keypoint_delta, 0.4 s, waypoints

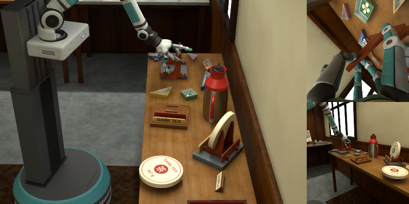R 147 1192 2351, 77 64 -3, 3 2 100, 6, tips 0 -10 146, 89 -29 145, 6 9 146, -6 9 146, -93 -30 144. Base. Camera 2203, 0 53 85, 100 0 0

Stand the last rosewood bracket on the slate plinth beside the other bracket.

R503503595508492507507492498t500523483i500500500m490481486r510481485l502501501
